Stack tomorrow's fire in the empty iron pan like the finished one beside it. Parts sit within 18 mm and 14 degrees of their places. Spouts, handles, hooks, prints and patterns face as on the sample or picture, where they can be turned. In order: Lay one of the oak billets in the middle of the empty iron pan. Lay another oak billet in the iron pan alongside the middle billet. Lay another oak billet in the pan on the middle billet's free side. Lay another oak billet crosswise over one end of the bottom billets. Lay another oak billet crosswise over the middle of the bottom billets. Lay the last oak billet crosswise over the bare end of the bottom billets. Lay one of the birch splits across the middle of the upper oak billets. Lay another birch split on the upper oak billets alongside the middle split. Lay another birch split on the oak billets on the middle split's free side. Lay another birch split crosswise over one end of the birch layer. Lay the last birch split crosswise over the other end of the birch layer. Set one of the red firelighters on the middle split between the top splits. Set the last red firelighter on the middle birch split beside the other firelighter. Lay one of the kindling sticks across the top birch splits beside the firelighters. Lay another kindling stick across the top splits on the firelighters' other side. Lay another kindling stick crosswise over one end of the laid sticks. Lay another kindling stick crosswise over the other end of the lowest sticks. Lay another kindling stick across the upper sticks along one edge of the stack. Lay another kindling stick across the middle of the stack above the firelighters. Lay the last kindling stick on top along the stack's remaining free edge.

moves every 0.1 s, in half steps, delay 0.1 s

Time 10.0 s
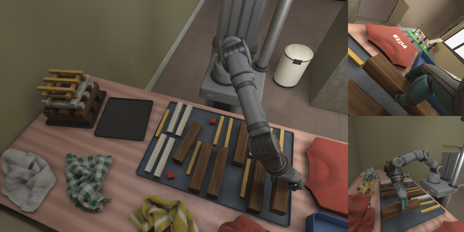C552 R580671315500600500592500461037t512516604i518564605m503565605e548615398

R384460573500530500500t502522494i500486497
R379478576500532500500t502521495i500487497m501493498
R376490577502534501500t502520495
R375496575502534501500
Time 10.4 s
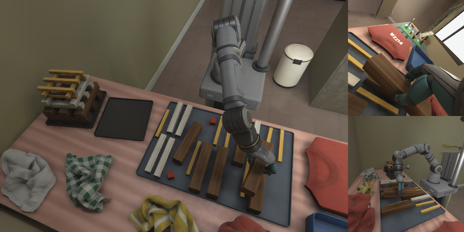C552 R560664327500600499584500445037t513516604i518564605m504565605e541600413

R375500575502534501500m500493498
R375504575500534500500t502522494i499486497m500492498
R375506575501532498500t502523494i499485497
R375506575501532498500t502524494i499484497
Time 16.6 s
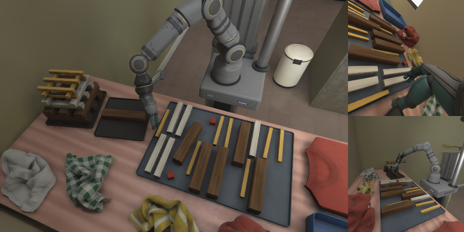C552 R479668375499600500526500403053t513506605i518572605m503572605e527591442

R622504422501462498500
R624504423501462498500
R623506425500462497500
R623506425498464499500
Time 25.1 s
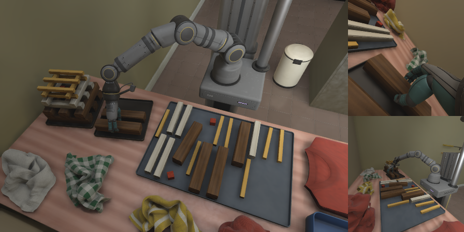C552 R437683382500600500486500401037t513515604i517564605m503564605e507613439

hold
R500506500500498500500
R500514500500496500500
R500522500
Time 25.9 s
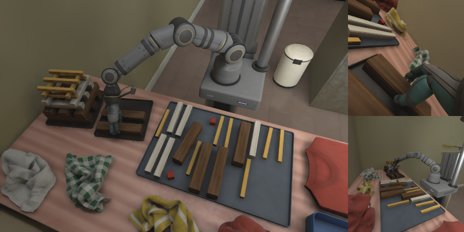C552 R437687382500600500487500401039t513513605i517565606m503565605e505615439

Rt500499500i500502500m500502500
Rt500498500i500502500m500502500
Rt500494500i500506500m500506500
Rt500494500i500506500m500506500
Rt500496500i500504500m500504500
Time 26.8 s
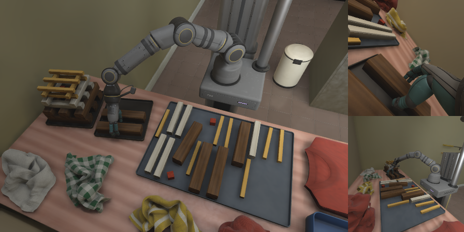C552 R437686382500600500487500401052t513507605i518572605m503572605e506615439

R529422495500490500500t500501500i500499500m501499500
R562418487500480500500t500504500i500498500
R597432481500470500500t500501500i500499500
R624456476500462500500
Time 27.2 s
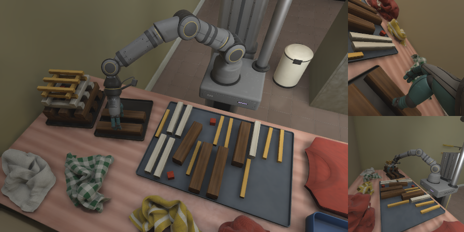C552 R444674381499600500494500400050t513509605i517570605m504571605e509608439

R638474474500458500500
R643486473500456497500
R645492475500454497500
R645496475501454498500
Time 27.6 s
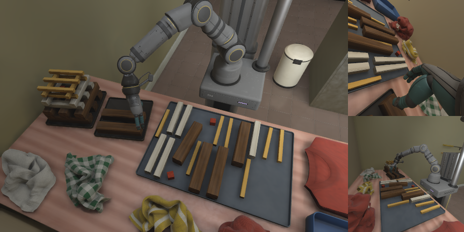C552 R466669377499600500518500402050t513508605i517570605m504571605e520597442

R645500472501454498500
R645502472501456498500
R645504472501456498500
R642504475500456500500
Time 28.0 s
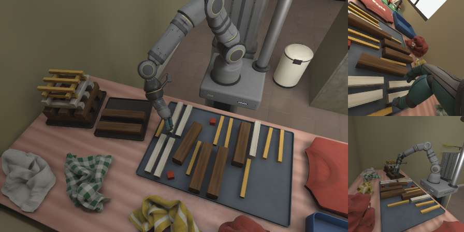C552 R491669372500600500543500410050t513508605i517570605m504571605e529591442

R642504475500456500500
R642506475500456497500
R643506473501456498500
R642508472501456498500
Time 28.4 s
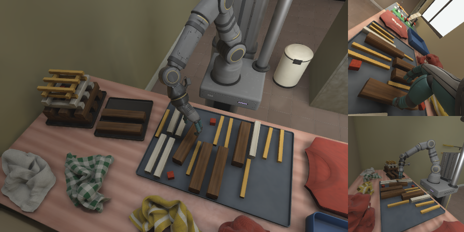C552 R516670368499600500565500424050t513508605i517570605m504571605e537587442

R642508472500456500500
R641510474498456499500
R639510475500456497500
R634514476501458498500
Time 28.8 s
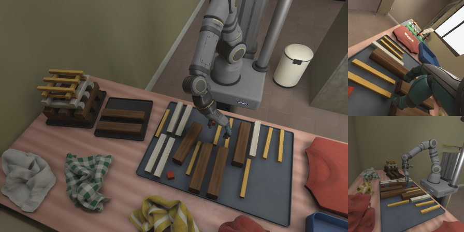C552 R540672363499600500582500443050t513508605i517570605m504571605e541586439

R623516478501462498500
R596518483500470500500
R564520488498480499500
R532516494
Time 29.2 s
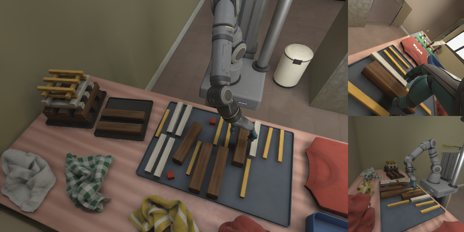C552 R560675360499600500593501462050t513508605i517570605m504571605e542587434

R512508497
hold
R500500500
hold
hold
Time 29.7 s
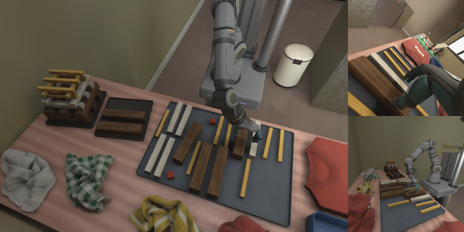C552 R563676360500600500594500465050t513508605i517570605m504571605e541588432

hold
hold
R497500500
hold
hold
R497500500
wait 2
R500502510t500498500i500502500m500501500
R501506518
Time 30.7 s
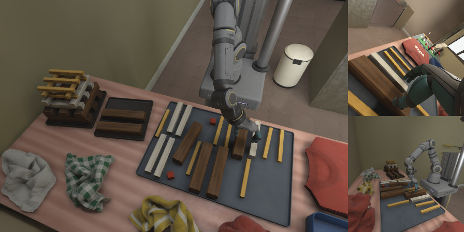C552 R562677360500600500594500465050t513508605i517570605m504571605e541588432

R503516535
R504526544
R502540537
R501546521
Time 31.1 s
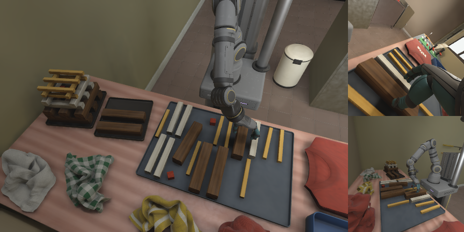C552 R563680365500600500594500465053t512507605i518572605m504572605e543587435

R498540506
R499528502t500502500i500498500m500497500
R498516499t500508500i500492500m500492500
Rt500501500i500499500m500498500
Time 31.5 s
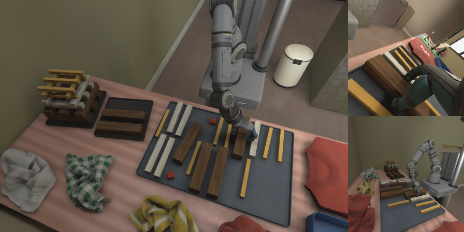C552 R563686367500600500594500465051t512507605i518571605m504570605e540588433

R498504499t501511499i500494499m500497499
Rt500501500i500497500m500498500
Rt500504500i500495500m500495500
Rt500497500i500501500
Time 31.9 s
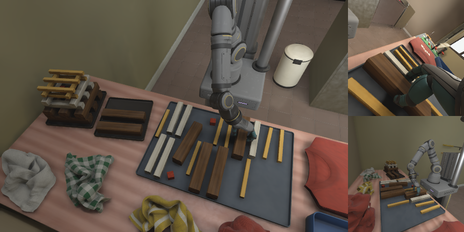C552 R563687367500600500594500465040t513513605i517565605m504566605e540589432

Rt501512498i500493499m500498499
Rt502527493i500484497m500494498
Rt504539485i499476493m500490497
Rt504537486i499476493m500488497
R500492500t504537485i499474492m500486496
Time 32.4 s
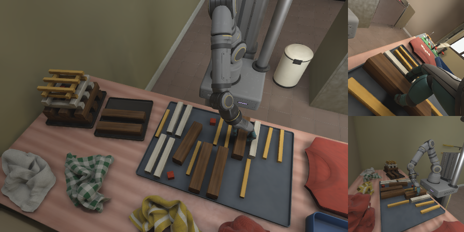C552 R563687367500600500594500465036t513516604i517564605m504565605e539589432

R500482500t503535487i500475493
R499460502t503532489i500478494m500488497
R496434502t502527492i501481496m500490498
R482410507500506500500t501523494i500485497m500492499
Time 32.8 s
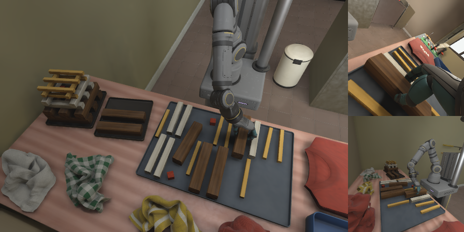C552 R563683367500600500594500465036t513516604i517564605m503564605e541588434

R461394515500512500500t501519496i500487498m500494499
R431400528502522501500t501516497i500489498m500494499
R404420540501530498500t501514497i500490498m500495498
R385446548501536498500
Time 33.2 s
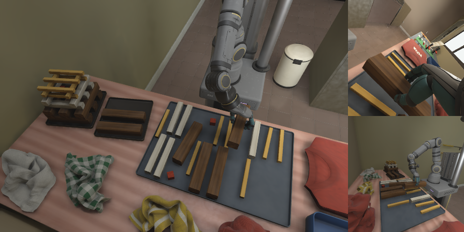C552 R555667370499600500590500457037t513515605i517564605m503565605e551583443

R373466551500540500500t501518496i500488498m501494498
R370478552502542501500t502525493i500483496m501492498
R369486553502542501500t503531491i500480495m500490498
R369492553502542501500t503531490i499479495
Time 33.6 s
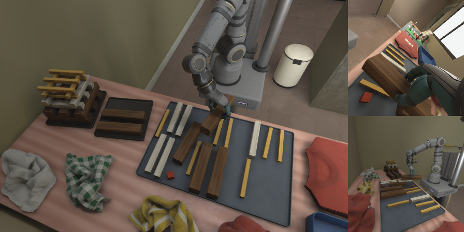C552 R535661379500600500578500437037t513515604i518564605m504565605e557582448

R368496555500542500500m500489497
R368498555500542500500t502530491i499480495
R369500553500542500500t502527492i500482495m500490497
R369502553502542501500t502524494i500484496m500492498
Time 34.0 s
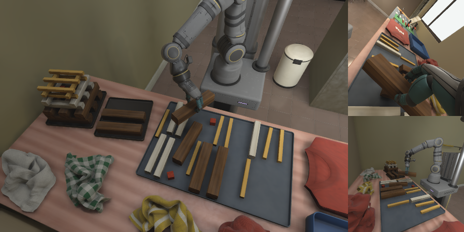C552 R512660388500600500560499420036t512515605i517564605m504564605e553582449

R369504553502542501500t502521495i500486497m500493498
R369506553502542501500t501519496i499488498m500494499
R369510553500544500500t501517496i499489498
R369514553500542500500
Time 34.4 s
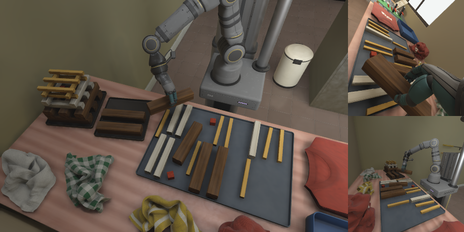C552 R490661397500600500538500408037t512515605i518564605m503564605e544584450

R369516553500542500500
R372520553500542503500t502522495i500485497m500492498
R372524553500542503500t502526493i500483496m500491497
R376534551500542503500t503527493i500482496
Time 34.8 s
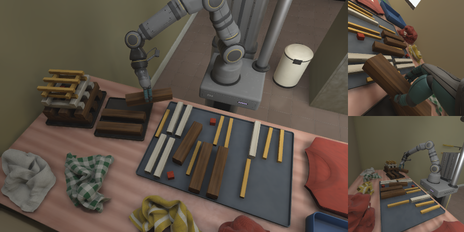C552 R468664406500600500514500401037t512515604i517564605m503564605e532588450

R377546549500540500500
R393560542500534500500
R415572533500528500500t502525493i499484496m501492498
R443572522500520503500t502524494i499485496e452542514
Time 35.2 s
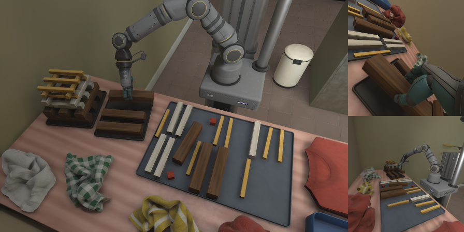C552 R448672415501600500492500400036t513515605i518564605m503564605e520596451

R470560510t502522495i500486497e469530511
R488538503i500486497m500493499
R497518498
R501506498500500500500t501521495
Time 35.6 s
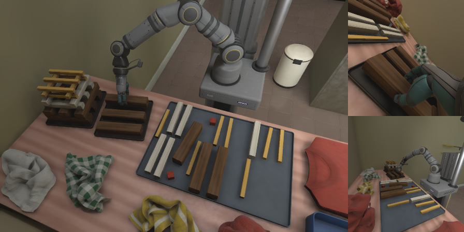C552 R442682417500600500485500401037t513515605i518564605m504564605e513602453

Ri499487497m500493498
R501498498
hold
Rt502522495i500486497
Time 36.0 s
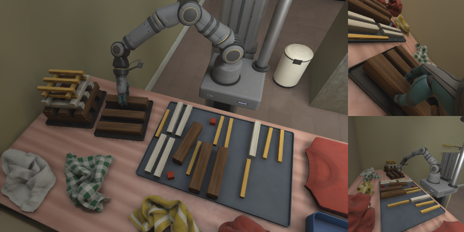C552 R442683417500600500485500401037t513515605i517564605m504564605e513602453

hold
R501498498
R502498497
hold
hold
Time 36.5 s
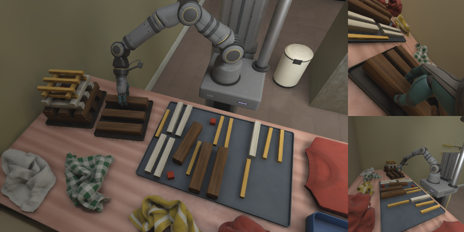C552 R442683417500600500485500401037t513515605i518564605m504564605e513602453

hold
R500508500
R500516500500498500500
R500522500
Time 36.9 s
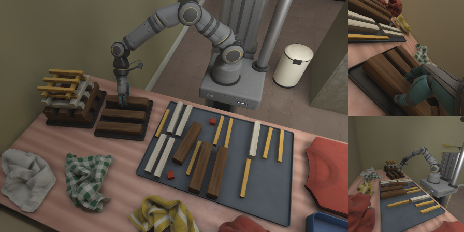C552 R442684417500600500485500401037t513515605i518564605m504564605e513602453

R498522499t501517496i500489498m500494498
Rt500506499i500496499m500498499
Rt500499500i500501500m500501500
Rt500499500i500502500
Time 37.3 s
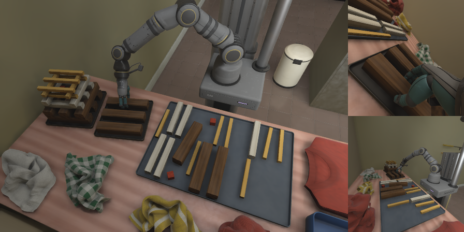C552 R442687417500600500486500401039t512513605i518564605m504565605e511604453

Rt500499500i500502500m500502500
Rt500498500i500502500m500503500
Rt500494500i500505500m500506500
Rt500494500i500505500
Rt500496500i500504500
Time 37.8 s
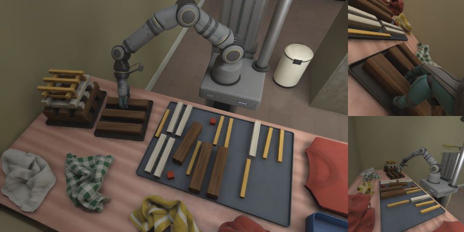C552 R442687417500600500486500401048t512509605i518569605m504570605e511604453

R500498500
R500490500
R501476498
R505448494500504500500
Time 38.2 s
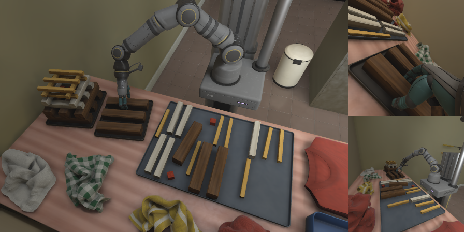C552 R442686417500600500486500401052t512507605i518571605m504571605e511604453

R514420485500510500500t500501500i500499500m500499500
R531412466500520500500t500504500i500498500
R551424446500532500500t500501500i500499500
R566446430500542500500
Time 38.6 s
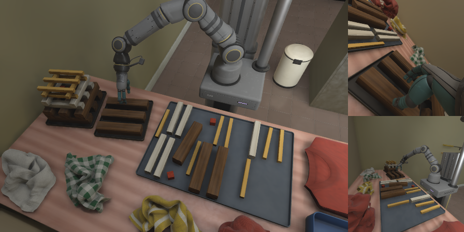C552 R445674413500600500479500402050t512508605i518570605m504571605e517598452

R573466425500548500500
R575480421500550500500
R574490423500550500500
R575494421500550500500
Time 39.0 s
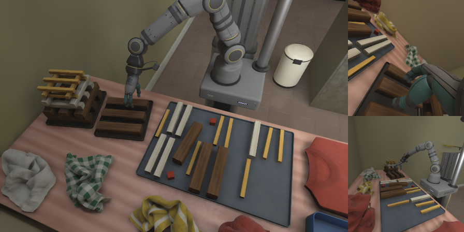C552 R457668401500600500453500412050t512508605i518570605m504571605e532588448

R575498421500548500500
R574498423500548500500
R573500425498548499500
R571502423498548499500
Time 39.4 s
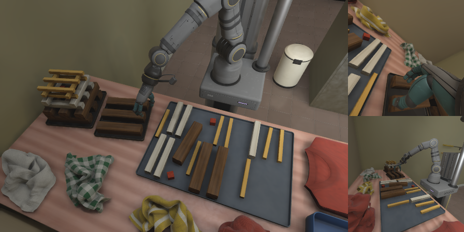C552 R470668388500600501430501429050t512508605i518570605m504571605e544584445

R571502423498548499500
R571504423498548499500
R572502422499548502500
R571504421499550502500
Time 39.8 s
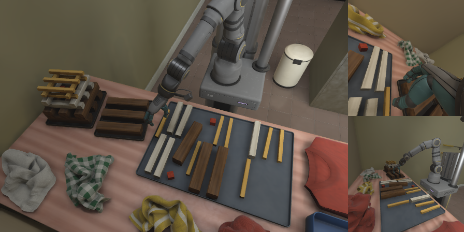C552 R482669375501600501413501451050t512508605i518570605m504571605e550584441

R571504421499550502500
R572506422499552502500e523518434
R572506422499550502500
R575508421499550502500
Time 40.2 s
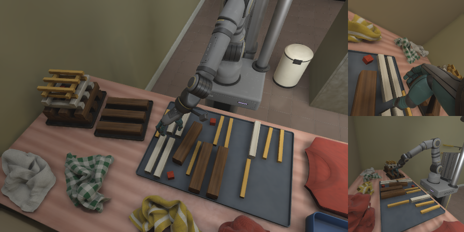C552 R495669362500600500402500478050t512508605i518570605m504571605e553586433

R574510423500550500500
R575512421500550500500
R574514423500550500500
R571516426500546500500
